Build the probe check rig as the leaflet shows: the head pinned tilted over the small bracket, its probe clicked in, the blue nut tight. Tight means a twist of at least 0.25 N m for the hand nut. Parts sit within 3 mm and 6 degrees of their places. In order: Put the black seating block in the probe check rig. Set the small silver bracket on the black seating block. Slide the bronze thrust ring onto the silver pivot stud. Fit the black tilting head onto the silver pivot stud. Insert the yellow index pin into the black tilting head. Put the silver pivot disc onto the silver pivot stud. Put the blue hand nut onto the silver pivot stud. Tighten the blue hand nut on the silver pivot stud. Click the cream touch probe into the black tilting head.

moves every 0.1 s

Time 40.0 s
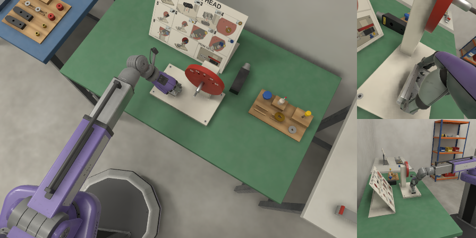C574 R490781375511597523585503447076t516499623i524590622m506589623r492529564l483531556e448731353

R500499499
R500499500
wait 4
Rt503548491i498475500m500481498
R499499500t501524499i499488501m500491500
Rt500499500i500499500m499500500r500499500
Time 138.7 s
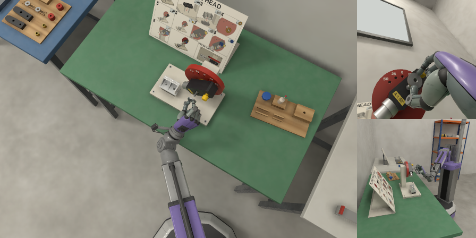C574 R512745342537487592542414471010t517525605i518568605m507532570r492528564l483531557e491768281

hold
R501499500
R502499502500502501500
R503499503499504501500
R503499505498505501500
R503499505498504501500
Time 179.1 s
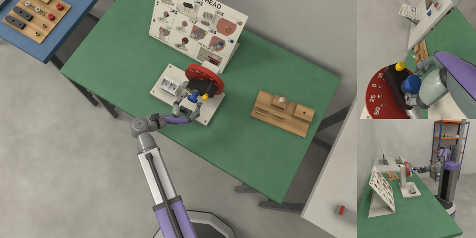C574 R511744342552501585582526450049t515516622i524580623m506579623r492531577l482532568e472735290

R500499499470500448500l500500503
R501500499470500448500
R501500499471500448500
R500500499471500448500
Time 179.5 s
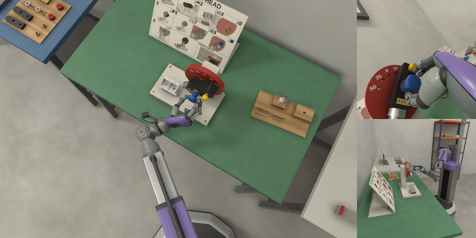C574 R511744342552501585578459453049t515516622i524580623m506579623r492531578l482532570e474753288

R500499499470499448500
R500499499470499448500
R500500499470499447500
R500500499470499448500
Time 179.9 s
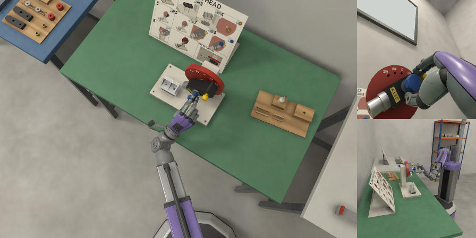C574 R511744342553500585522403487049t515516622i524580623m506579623r492531578l482532570e486763280

R501500499470499448500
R501500499470499448500
R501501499469499448500
R501500498469499448500
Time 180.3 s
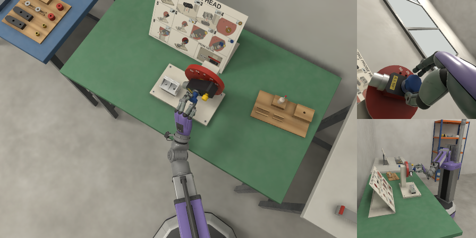C574 R511744342553500585465409522049t515516622i524580623m506579623r492531578l482532570e501759269

R501500498471499451500
R502500498480499467500
hold
hold
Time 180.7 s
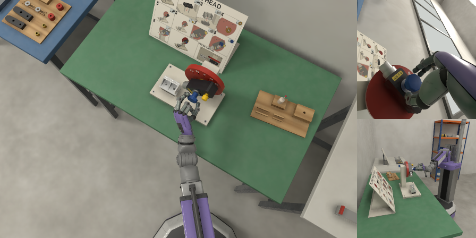C574 R511744342553500585430443543049t515516622i524580623m506579623r492531578l482532570e509750262

hold
Rt500501500m500499500
Rt500504500i500497500m500495500
Rt500504500
Ri500496500m500495500
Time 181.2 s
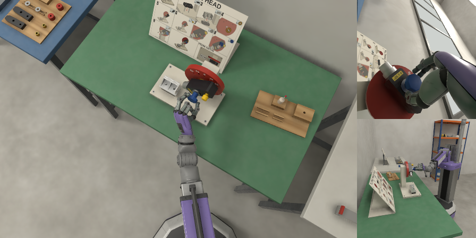C574 R511744342552500585430443543043t515518622i524577623m506575623r492531578l482532570e509750262

Rt500502500i500494500m500496500
Ri500493500m500496500
Rt500504500i500493500m500501500
Ri499498500m500501500
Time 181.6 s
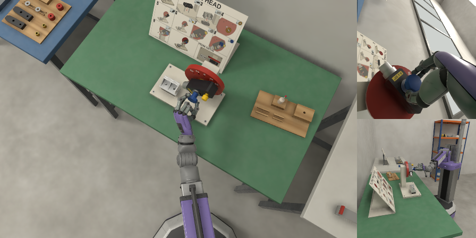C574 R511744342552500585430443543037t515520622i524572623m506573623r492531578l482532570e509750262

R501499499502500503500t500503499i499495499m500497499
R501499499511500519500t500509498i499492499m500494499r500499497l501500498
R501499499521500536500t501510498i499491499m500494499r500499496l502499496
R501499499528500548500t502512498i499491499m500495499r500499496
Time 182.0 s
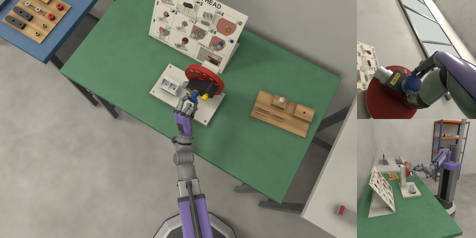C574 R511744342552501586451419531035t514521622i524571623m506571623r492531576l483531567e506755264

R502499499530501551500t503514496m500494498r500499496l502499496
R502499499531501552500t503516496i498490498m500493498r500499496l501499496
R502500499531501552500t503517495i498489498r500499496l501499496
R502500499531501552500t503518495m499493498r500499496l501499496
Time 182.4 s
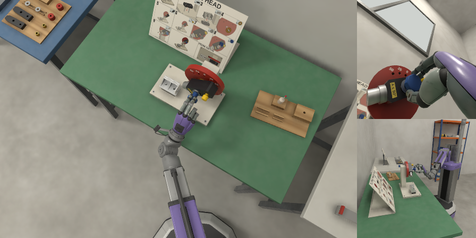C574 R511744342551500586514401492034t515522622i524570623m507571623r492529571l484530562e493763275

R501500500530502552500r500499496
R501500500530502552500r500499496l500500498
R502499500530501552500r500499496
R502500500530501552500
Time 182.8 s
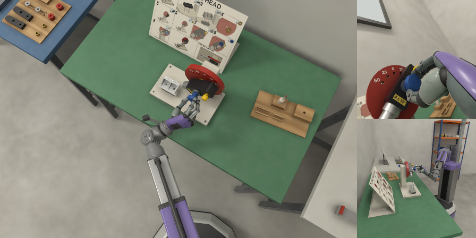C574 R511744342552500586565435461034t515522622i524570623m506571622r492528568l483530559e478758286

R502499499530501552500r500500496l500501499
R501499500530501553500
R501499500530500552500
R501499500530500552500
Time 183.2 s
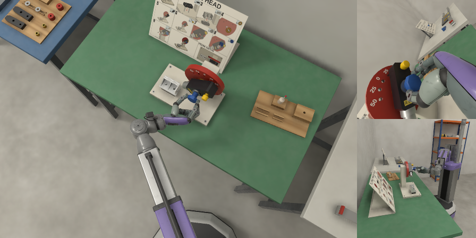C574 R511745342552499585584517449033t515522622i524570623m506570622r492528565l483530557e471742291

R502500500530500552500
R502500500530500552500r499501498l501501500
R501500500529500551500
R501499500530499552500
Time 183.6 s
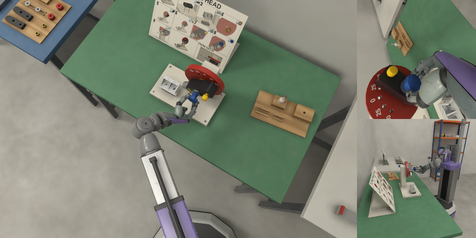C574 R511745342553500585549582470033t515521622i524570623m506570622r492529564l483531557e476726287

R502499500530499552500
R502499500530499551500
R502499500530499551500
R501499500530499551500
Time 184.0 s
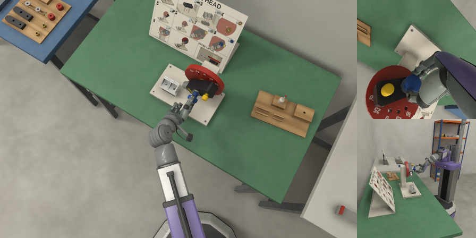C574 R511745342553500585486599509033t515521622i524570623m506570622r492529564l483531557e490718276

R502499500529499548500
R502499499520499533500
hold
hold
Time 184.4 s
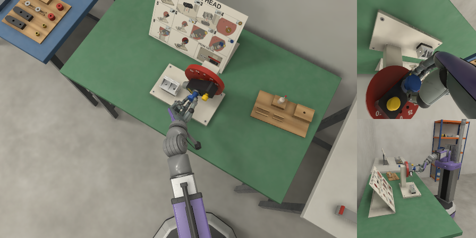C574 R511745342553501585451582530033t514521622i524570623m506570622r492529564l483531557e501720268

hold
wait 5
R503499499t502509498i499494499m500497499r500500499l500499500
R503499499499500499500t501500500i501500500m501500500r500499500l499500500
R502499500498500497500t500499500i500501500m500501500r499500500l501500500
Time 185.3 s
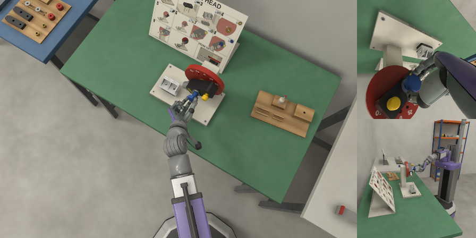C574 R511745342552500585452583529035t514521622i525571623m506571623r492529564l482531556e501720268

R502500500496500493500r500501500l501500500
R502499500489500480500t500499500i499501500m500501500r500501500
R502499499481500467500t500499500
R500499499474500456500t500495500i500505500m500504500l500500501
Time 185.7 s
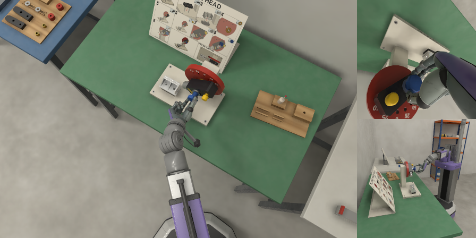C574 R511745342552500585472594517038t514519622i524572623m506573623r492529565l483531556e496718272

R501499499471501451500t500494500i500509500m500507500r500500503l500500502
R501499499470501449500t501496500i500507499l500500509
R501499500470501448500t501499500r499501510
R500498499469501448500t501501500l500501509
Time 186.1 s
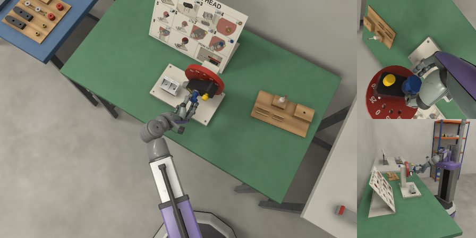C574 R512745342552500586527595484050t515514622i524580623m506580623r492529569l482531561e482721283

R500498499469501448500r499502506l500501505
R500498499470501448500i500499500r500501503l500502504
R501499499470501448500l500501502
R500500499470500448500r500500501l500501502
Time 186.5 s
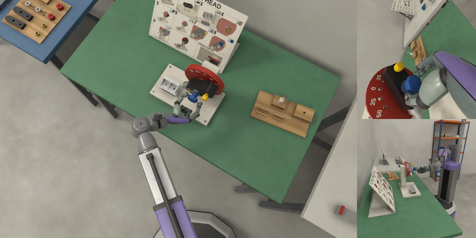C574 R512744342552501586577544453050t515515622i524580623m506580623r491531577l482532568e472735290

R500500499470500448500l500500502
R500500500471500448500
R500499500470500448500
R500499499470500448500
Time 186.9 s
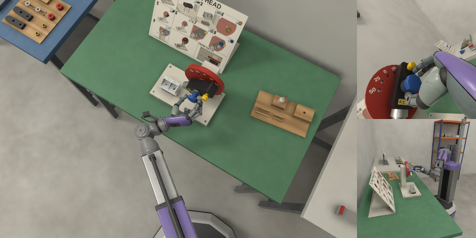C574 R511744342552501585578459453049t515515622i524579623m506580623r491531578l482532570e474753289

R500499499470500447500
R501500499470499447500
R500500499470499448500
R501500499470499448500
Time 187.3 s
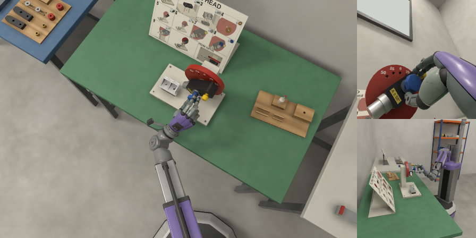C574 R511744342553501585538410477049t515515622i524579623m506580623r491531578l482532570e487763280

R500500499470499448500
R500501499469499448500
R500500498469499448500
R501500498469499448500
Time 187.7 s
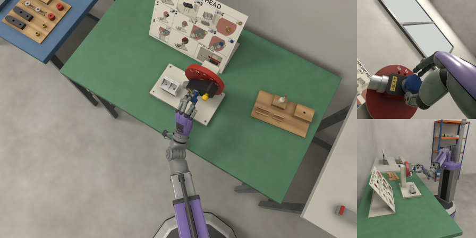C574 R511744342553500585466409522049t515515622i524579623m506580623r491531578l482532570e501759269

R502501498471499451500
R502501498480499467500
R501500498490499485500
R501499499
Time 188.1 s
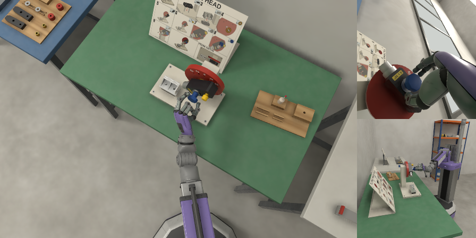C574 R511744342553500585431443543049t515515622i524579623m506580623r491531578l482532570e509750262

hold
hold
Rt500503500i500496500m501497500
Rt500504500i500495500m501495500
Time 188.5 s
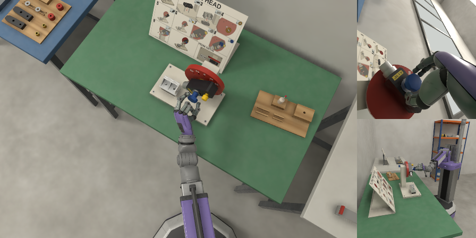C574 R511744342553500585430443544046t515517622i524577623m506578623r491531578l482532570e509750262

Ri500495500m500495500
Rt500502500i500496500m500495500
Rt500502500i500497500m500495500
Ri500501500m500495500
Rt500504500m500501500
Rt500504500m500501500
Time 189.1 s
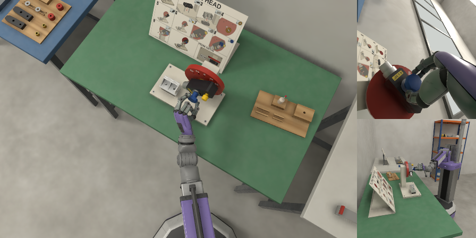C574 R511744342553500585430443543038t515522622i524575623m506574623r491531578l482532570e509750262

Rt500504500
Rt500505499i499498500m500495499r500500499
Rt500511497i499494500m500491498r500499496l501500497
Rt501517495i499491499m499489497l502499496
R501499500506500510500r500499496
R501499500517500528500t501518495i499492499m500489497r500499496l502499496
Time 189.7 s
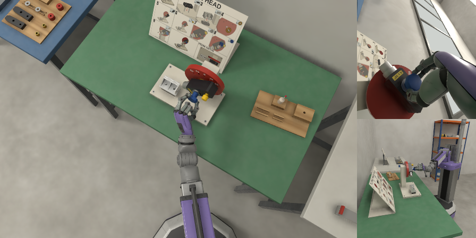C574 R511744342553500585432440542034t515523622i524572623m506572623r491530575l483531566e509751263

R501499500526500543500m500489497r500499496l501499496
R501499499530500550500r500499496l501499496
R501499499531500552500r500499496l501500496
R502499499531501552500r500499496
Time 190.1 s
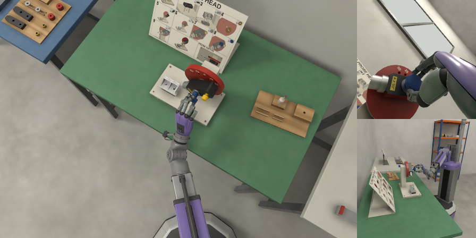C574 R511744342551501586481402512034t515523622i524572623m506571623r491529571l484530561e499761271

R502499500531501552500t503519495r500499496l500500498
R502499500530501551500r500499496l500500498
R502499499531501552500
R502499499530502553500r500500496l500501499
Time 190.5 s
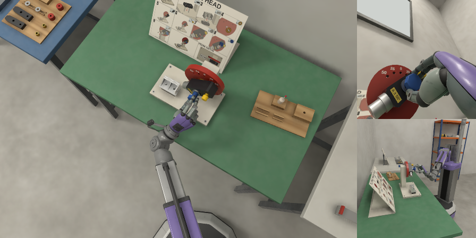C574 R511745342551500586545415473034t516523622i524572623m506571623r492528567l483530558e484762282

R502499500530502553500
R502498500530501553500
R502499500531501552500
R502499499530501552500
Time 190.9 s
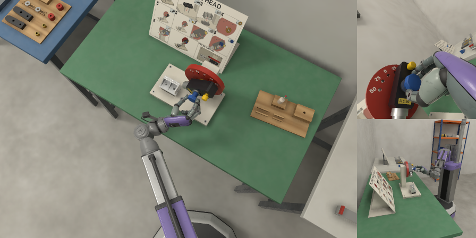C574 R511745342552500586583477450034t516522622i524571623m506570623r492528565l483531557e472749290

R502499499530501552500
R503499499530500552500t500519495m500491498r500501498
R503499499530500552500
R503499500530500552500
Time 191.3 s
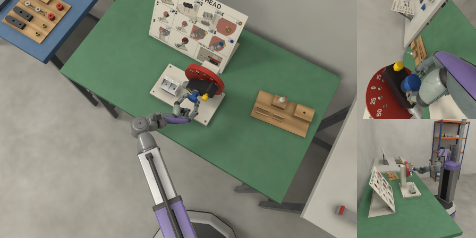C574 R511745342552499585573553456034t515521622i524571623m506570623r492529565l483531556e473732289

R502499500530500553500
R502499500530500553500
R502500500531500553500t503520494i499495499r500500498
R502500500531499552500
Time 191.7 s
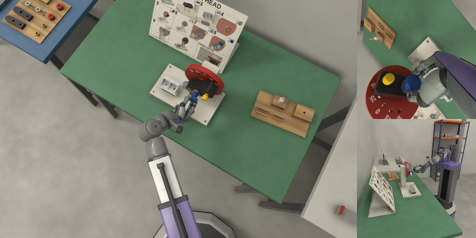C574 R511745342553500585519597488034t513521622i524570623m506570623r492529565l483531556e484719281

R502500500531499552500
R503499500530499552500
R503499500524499542500
R503499500514499524500t505520494
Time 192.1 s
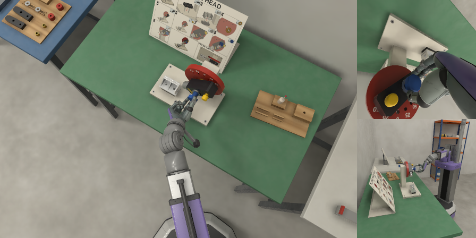C574 R511745342553501585457587526034t513522622i523571623m506571624r492529564l483531556e499719270

R502499500505499508500
hold
hold
R503500500500500499500t503515496i500496499m500493497r500500499
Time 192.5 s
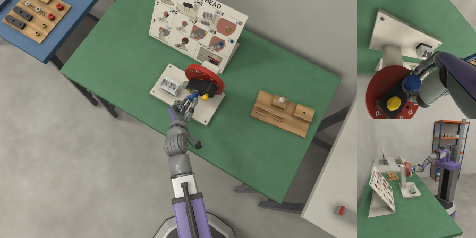C574 R511745342552501585451582529034t514522622i523571623m506571624r492529564l483531556e501719268

R503500500500500498500t501505499i500498500m500498499
R502500500498500496500t500499500i499500500m500501500r499500500l500500499
R502500499496500492500i500501500r499500500l500500499
R502500500489500480500t500499500i500501500m500501500r500500499l500500501
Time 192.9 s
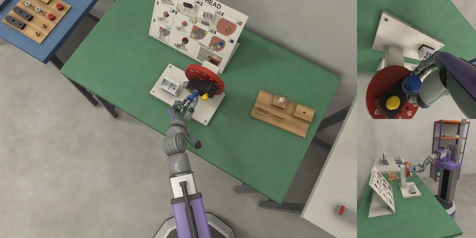C574 R511745342553501585455585527037t514520622i523572623m506572623r492529564l483531556e500719269

R502499500481500467500i500501500m500501500r501500500l500500501
R502499500474500456500t500498500i500503500m500503500
R502499499470500450500t500495500i500507500m500508500r500500503l500500502
R501499499469500449500t500495500l500500508
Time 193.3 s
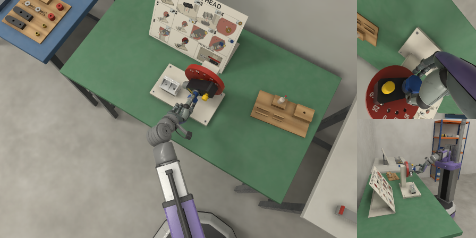C574 R512745342552500586511599493047t514516622i523577623m506578624r492529566l482531558e489718278

R501498499469500448500t501497500m500504499r499502509l500500510
R501498499470501448500t501500500l500500505
R501498499470501448500r499501504l500500505
R500498500470501448500t500501500r500501503l500500504
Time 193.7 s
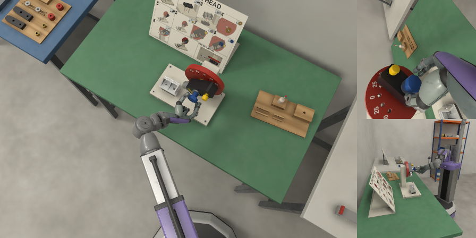C574 R512745342552501586568561458050t515515622i523579623m506580623r491530574l482531566e475727288

R501499500470500448500r500501503
R501499500470500447500m500499500r500501503l500501502
R500499499470500448500l500501502
R500499499470500448500
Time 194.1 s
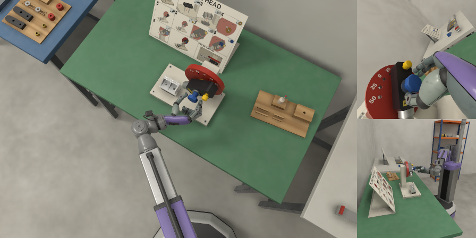C574 R512744342552501585585487448049t515515622i523579623m506579623r492531578l482531569e472744291

R500499499470500447500l500501502
R500499499470500447500
R500499499471499448500
R501500499470499447500
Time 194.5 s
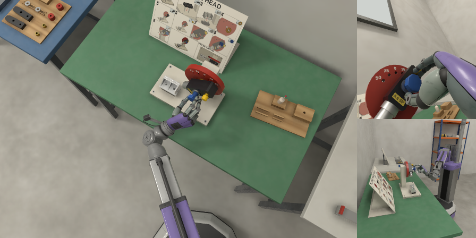C574 R511744342552501585553421469049t515515622i523579623m506579623r492532578l482532570e479759285

R501500499470499448500
R501500499470499448500
R500500499470499448500
R500500499470499448500
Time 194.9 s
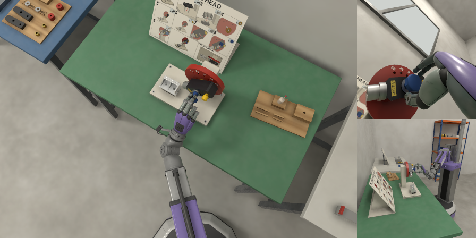C574 R511744343553500585490401507049t515515622i523579623m506579623r492532578l482532570e495763274

R500500499469499448500
R501500498469499447500
R502501498471499451500
R502500498480499466500
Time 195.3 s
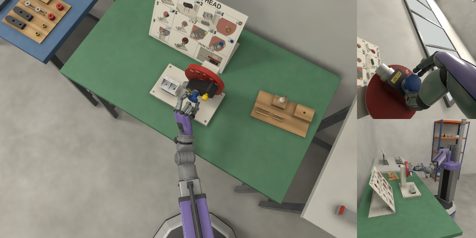C574 R511744343553500585439430538049t515515622i523579623m506579623r492532578l482532570e507753264

hold
R501500499497499496500
R501500499
hold
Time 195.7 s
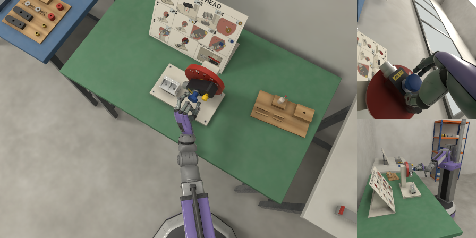C574 R511744342552500585430443543049t515515622i523579623m506579623r492532578l482532570e510750263

Rt500503500i500496500m500497500
Rt500504500i500495500m500496500
Rt500504500m500496500
Ri500496500m500496500
Rt500502500i500496500m500496500
